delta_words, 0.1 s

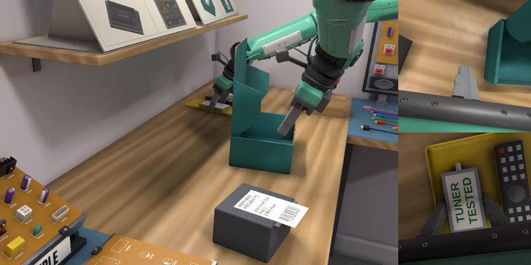R 84 449 1456, -34 92 22, 54 -1 84, 62. L 202 318 874, -38 91 17, 30 -5 95, 0. Base. Camera 468, 2 36 93, 100 -5 0

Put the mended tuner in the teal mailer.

R right 0 tipaway 0 close 15 L right 0 open 1 B500500500
